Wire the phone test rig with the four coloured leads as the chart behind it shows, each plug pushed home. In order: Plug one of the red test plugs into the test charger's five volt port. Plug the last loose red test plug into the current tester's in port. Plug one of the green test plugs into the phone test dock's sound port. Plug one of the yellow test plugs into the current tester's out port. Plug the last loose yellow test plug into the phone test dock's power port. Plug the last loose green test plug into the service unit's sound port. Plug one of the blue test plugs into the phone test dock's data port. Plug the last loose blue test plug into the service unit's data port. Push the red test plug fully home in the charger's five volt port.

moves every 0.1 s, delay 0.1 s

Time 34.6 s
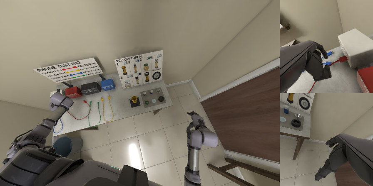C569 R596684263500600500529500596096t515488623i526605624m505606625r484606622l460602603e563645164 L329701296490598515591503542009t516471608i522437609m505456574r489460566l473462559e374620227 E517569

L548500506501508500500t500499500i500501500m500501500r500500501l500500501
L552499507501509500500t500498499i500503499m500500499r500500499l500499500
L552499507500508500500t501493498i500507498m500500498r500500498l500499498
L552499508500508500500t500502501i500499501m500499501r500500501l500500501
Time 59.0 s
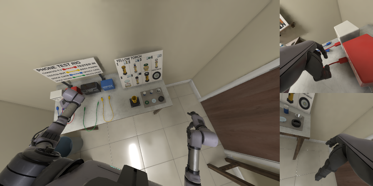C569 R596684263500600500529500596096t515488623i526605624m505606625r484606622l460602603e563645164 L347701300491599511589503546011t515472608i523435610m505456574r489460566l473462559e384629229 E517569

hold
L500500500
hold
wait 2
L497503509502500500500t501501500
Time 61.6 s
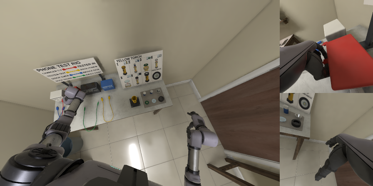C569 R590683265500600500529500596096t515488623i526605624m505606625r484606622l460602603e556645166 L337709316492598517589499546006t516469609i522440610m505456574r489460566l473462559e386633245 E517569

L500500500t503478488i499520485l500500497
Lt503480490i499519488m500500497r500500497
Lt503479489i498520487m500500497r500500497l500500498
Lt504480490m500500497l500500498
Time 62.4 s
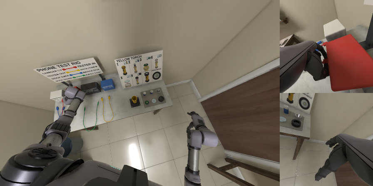C569 R596684263500600500529500596096t515488623i526605624m505606625r484606622l460602603e563645164 L343709312492598517589499546002t515466607i522442609m505456567r488459559l473462554e393633242 E517569

hold
Lm500500497r500499498l500499498
hold
L501500500500499500500
L502500500
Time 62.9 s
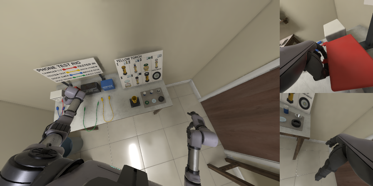C569 R590684265500600500529500596096t515488623i526605624m505606625r484606622l460602603e556645166 L337709316492598517589499546002t515466607i522442609m505456563r488458556l472461551e387633245 E517569

L502499502500499500500
L501499504500499500500
L501498507
L501498510501499500500
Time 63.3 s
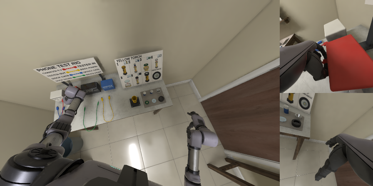C569 R596684263500600500529500596096t515488623i526605624m505606625r484606622l460602603e563645164 L343709313492598517587499549002t514466607i522442609m505456563r488458556l472461551e394633244 E517569

L501497512501498501500
L503497513501498501500
L503497513
L502497512
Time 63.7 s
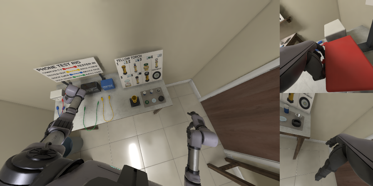C569 R595688270500600500528500596096t515488623i526605624m505606625r484606622l460602603e564649172 L342713319490598516585500552001t513465607i522441609m505456563r488458556l472461551e395637253 E517569

L501497511
L500497511501503499500
L500497511
hold
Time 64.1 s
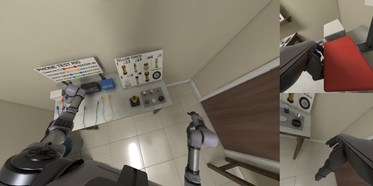C569 R595688270500600500528500596096t515488623i526605624m505606625r484606622l460602603e564649172 L342713320491598516586499552001t512465607i522441609m505456563r488458556l472461551e395637254 E517569

Lt509481490i499521486m500499500r500499500l500499500
hold
L501497509
L501497506
L501497503501502500500
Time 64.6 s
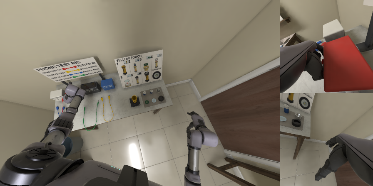C569 R595688270500600500528500596096t515488623i526605624m505606625r484606622l460602603e564649172 L342713320491598516586499551001t512465607i522441609m505455563r488457556l472460551e395637253 E517569

L501499501500503500500
L501500499500503500500
hold
L501500500500501500500t508481489i499522485
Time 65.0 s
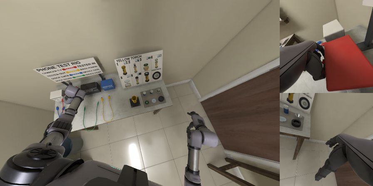C569 R590683265500600500529500596096t515488623i526605624m505606625r484606622l460602603e556645166 L337709317492598517588499547002t514465607i522441609m505455563r488457556l472460551e388633247 E517569

L501500500500501500500
hold
hold
Lt505485492i499517489
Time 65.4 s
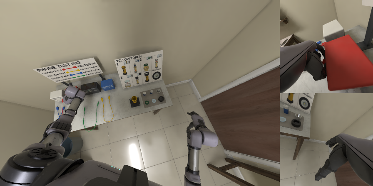C569 R590683265500600500529500596096t515488623i526605624m505606625r484606622l460602603e556645166 L337709317492598518589499546002t515465607i522441609m505455563r488457556l472460551e387633247 E517569

L500500500t502495498i500507497
Lt500501500i500501500
Li500499500
hold
Lt501500499i500499499
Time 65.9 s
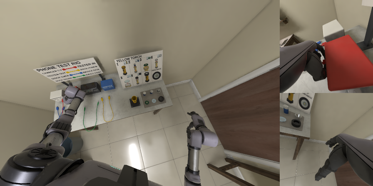C569 R590684265500600500529500596096t515488623i526605624m505606625r484606622l460602603e556645166 L337709317492598518589499546005t514468608i522440610m505455563r488457556l472460551e387633247 E517569

L500500500t500502499i500498499
Lt500504500i500496499
Lt500504500
Lt501502500i500498500m500501503r500501502l500501502
Lt501500501m500501507r500501505l501502505
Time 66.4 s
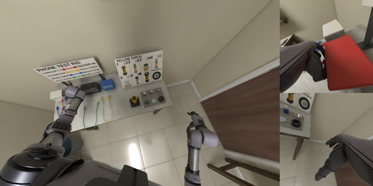C569 R590683265500600500529500596096t515488623i526605624m505606625r484606622l460602603e556645166 L337709317492598518589499546010t514471607i522436609m505455563r488457556l472460551e387633247 E517569

Lt501500501m500502507r500501505l501502506
Lm500500506r500501505l500501505
Lm500500505r500501505l500501503
Lr500501504l500500502
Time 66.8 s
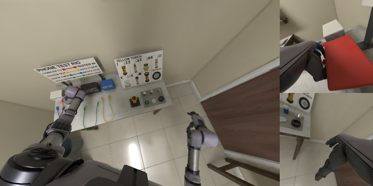C569 R590683265500600500529500596096t515488623i526605624m505606625r484606622l460602603e556645166 L337709317492598518589499546011t515472608i522436609m505457571r488458562l473462558e387633247 E517569

Lr500501503
L500498499m500500501l500500501
L501492496
L502486491
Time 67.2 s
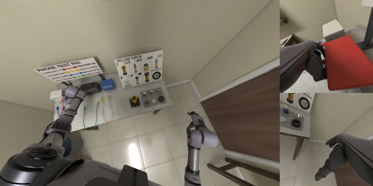C569 R590683265500600500529500596096t515488623i526605624m505606625r484606622l460602603e556645166 L337709317492598518589499546011t515472608i522436609m505457574r489460566l473462559e387633246 E517569

L503484482
L506486475
L506490475
L505494481
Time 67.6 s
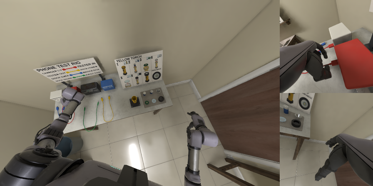C569 R590684265500600500529500596096t515488623i526605624m505606625r484606622l460602603e556645166 L338702310492598518589499546011t515472608i522436609m505457574r489460566l473462559e379629236 E517569

L503497490
hold
hold
hold
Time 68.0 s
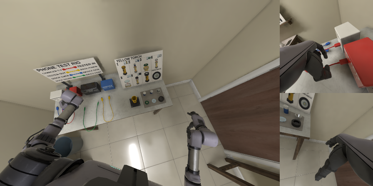C569 R590683265500600500529500596096t515488623i526605624m505606625r484606622l460602603e556645166 L340701305492598518589499546011t515472608i522436609m505457574r489460566l473462559e374626231 E517569

hold
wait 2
L512500500500503500500t500497500i500503500
L526500500500506501500i500502499
L539500499500509501500t501491497i499508497m500500498r500500498l500500498
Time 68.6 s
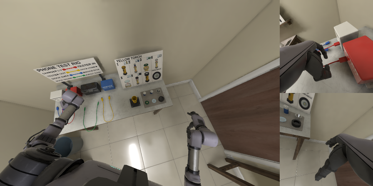C569 R596684263500600500529500596096t515488623i526605624m505606625r484606622l460602603e563645164 L349701301492598518590499544009t515470608i522437609m505457574r489460566l473462559e381627227 E517569

L547499500500511501500t500499500i500501500m500500501r500500501l500500501
L551499500500512501500t501497499i500503499m500500499r500500499l500500499
L551500500499513501500t499504502i500497502m500500501r500500501l500500501
L551500500499513500500t500502501
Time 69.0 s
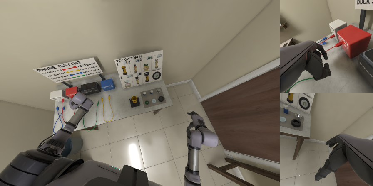C569 R590683265500600500529500596096t515488623i526605624m505606625r484606622l460602603e556645166 L363700305494598519596501528003t516466607i522441608m505457574r489460565l473462559e383634224 E517569

L551499501500512500500
L551500501500512501500
L549503500500512501500
L539514501500510500500
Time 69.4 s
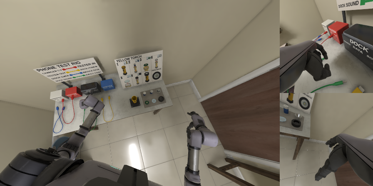C569 R590683265500600500529500596096t515488623i526605624m505606625r484606622l460602603e556645166 L384700305496598519599502510006t516468608i522438609m505457574r489460566l473462559e399643219 E517569

L527525502500507500500
L514528502
L505524501
L500514500
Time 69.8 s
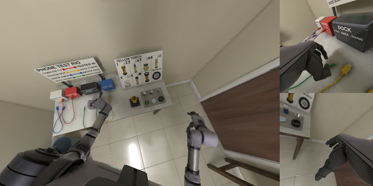C569 R590683265500600500529500596096t515488623i526605624m505606625r484606622l460602603e556645166 L394711306497598519600503502006t516468608i522438609m505457574r489460566l473462559e413647217 E517569

L499505500
hold
hold
hold
hold
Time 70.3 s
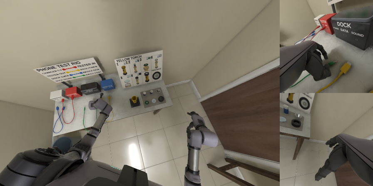C569 R590683265500600500529500596096t515488623i526605624m505606625r484606622l460602603e556645166 L394712306497598519600502502006t516468608i522438609m505457574r489460566l473462559e414648218 E517569

hold
L499506499500502500500
L499512498500503500500
L499514497
L500511499
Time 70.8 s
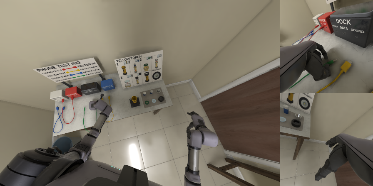C569 R590684265500600500529500596096t515488623i526605624m505606625r484606622l460602603e556645166 L394715305498598519600502499006t516468608i522438609m505457574r489460566l473462559e414647217 E517569

L500506501
hold
Lt500498501i500501500
Lt500495501i500505500
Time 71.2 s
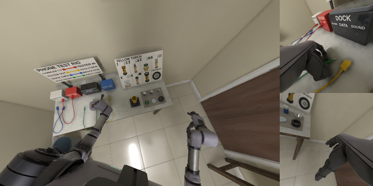C569 R590684265500600500529500596096t515488623i526605624m505606625r484606622l460602603e556645166 L394717305498598519600502499005t515468608i522438609m505457574r489460566l473462559e414648218 E517569

hold
Li500505500
Lt500501500
Lt501496498i500505497m500500499r500500499l500500499
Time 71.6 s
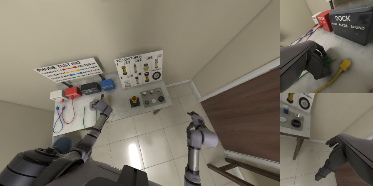C569 R590684265500600500529500596096t515488623i526605624m505606625r484606622l460602603e556645166 L394717305498598519600502499000t516464608i522443610m505457574r489460566l473462559e414648218 E517569

Lt501489494i499511493m500500497r500500497l500500497
Lt502484491i499514489
Lt502485492i499513491m500500497r500500497
Lt503489495i499511494m500500497r500500497l500500498
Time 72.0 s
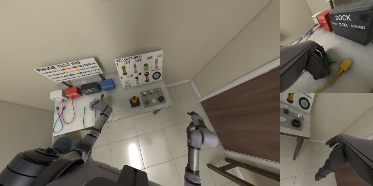C569 R590683265500600500529500596096t515488623i526605624m505606625r484606622l460602603e556645166 L394717305498598519600502499000t514462606i522445608m505457571r489460563l473462557e414648218 E517569

Lt503494499i499506498m500500497l500500498
Lt503495499m500500497r500500497l500500498
Lm500500497r500499497l500500498
Lt503492496i499508495m500500497l500499498
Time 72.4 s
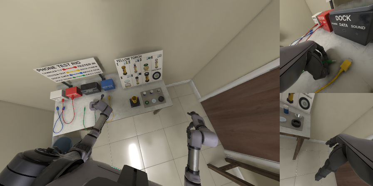C569 R590683265500600500529500596096t515488623i526605624m505606625r484606622l460602603e556645166 L394717305498598519600502499000t514462607i522445609m505457568r489459560l473462555e414648218 E517569

Lt503490496i499510494m500500497r500499498l500499498
L500500500t504488494i499512492m500500497r500499498l500499498
L500493500t503490495i499510494m500499498
L500484500t503491496m500499498r500499498l500499499
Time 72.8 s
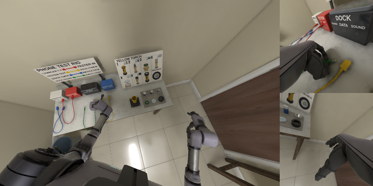C569 R590683265500600500529500596096t515488623i526605624m505606625r484606622l460602603e556645166 L394717305498598519600502499000t514462607i522445609m505456564r488458557l473461552e414648218 E517569

L500479501500498500500t503494498i499506497r500499499l500499499
L501479503500495500500m500499499
L502486505500492499500l500499499
L502495507501489499500t503493496i500507495
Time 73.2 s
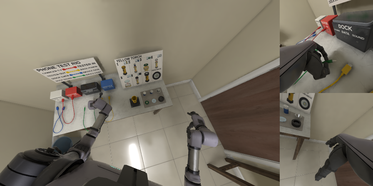C569 R596684263500600500529500596096t515488623i526605624m505606625r484606622l460602603e563645164 L400709303497598519600502505000t515463608i522445609m505455562r488457555l472460551e419648214 E517569

L502500507500488499500t503494497i500507496
L503500507500488499500
L503499507500489500500
L502500507500489500500
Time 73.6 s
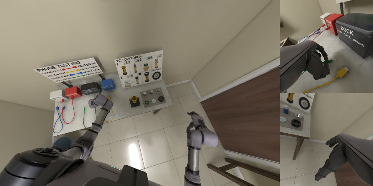C569 R590683265500600500529500596096t515488623i526605624m505606625r484606622l460602603e556645166 L395708309495598519598500521000t515463607i522445609m505455562r488457555l472460550e415648223 E517569

L502500506500489499500
L503500506500489499500
L503500507500489499500
L503500507500489499500
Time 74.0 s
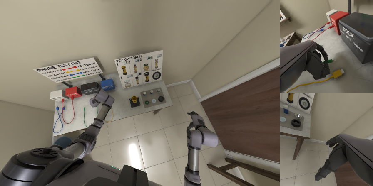C569 R590684265500600500529500596096t515488623i526605624m505606625r484606622l460602603e556645166 L396708311493598519593499536000t515463607i522445609m505455562r488457555l472460550e418648230 E517569

L502500506500489499500
L501500504500491500500
L501499503
hold
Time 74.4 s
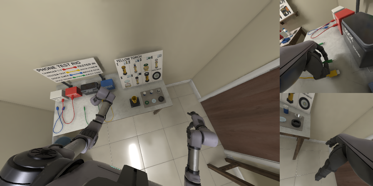C569 R590683265500600500529500596096t515488623i526605624m505606625r484606622l460602603e556645166 L397708314491598518587499549000t515463607i522445609m505455562r488457555l472460550e420648237 E517569

hold
hold
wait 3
L497501508499499499500
L495501517497498499500
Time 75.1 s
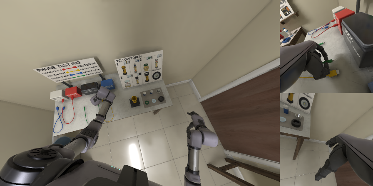C569 R590684265500600500529500596096t515488623i526605624m505606625r484606622l460602603e556645166 L397708314492598517587498550000t515463607i522445609m505455562r488457555l472460550e420648239 E517569

L494499524497498499500t502493497i499508495
L494499523497498499500
L495500517t502494497i499507496
L497500512
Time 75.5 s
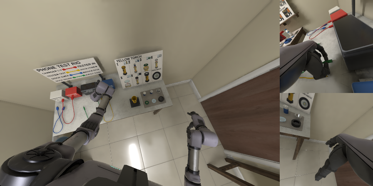C569 R590683265500600500529500596096t515488623i526605624m505606625r484606622l460602603e556645166 L394708323493599513585499552000t515463607i522445609m505455562r488457555l472460550e421645248 E517569

L499500505
hold
hold
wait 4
L499500503
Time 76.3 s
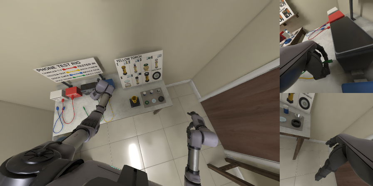C569 R590683265500600500529500596096t515488623i526605624m505606625r484606622l460602603e556645166 L394708325493599513585499552000t515463607i522445609m505455562r488457555l472460550e422644252 E517569

L498500506
L498499507
L499499506
L499500505
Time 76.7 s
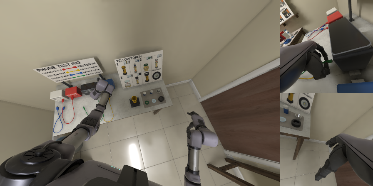C569 R590683265500600500529500596096t515488623i526605624m505606625r484606622l460602603e556645166 L393708327493599513585499552000t515463607i522445609m505455562r488457555l472460550e422643254 E517569

L499500505
L499499504
L499499503t503493497i500508495
Lt503491496i499509494
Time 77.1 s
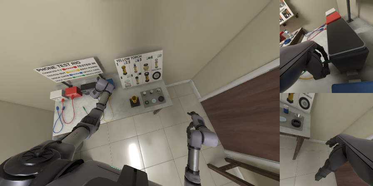C569 R590683265500600500529500596096t515488623i526605624m505606625r484606622l460602603e556645166 L393708328493599513585500552000t515463607i522445609m505455562r488457555l472460550e422643256 E517569

Lt503489495i499511493
Lt504487493i499513491
L499499506500499500500t504485492i499515490
L499498510i499515489
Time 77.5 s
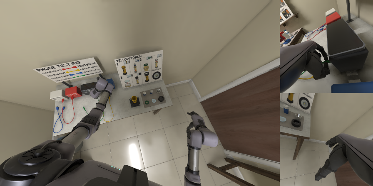C568 R597687267500600500530500595096t515488623i526605624m505606625r484606622l460602603e563649168 L401712331493599513586500552000t515462607i522445609m505455562r488457555l472460550e430646259 E517569

L498497512
L498497510
L497496510
L496496511501501500500
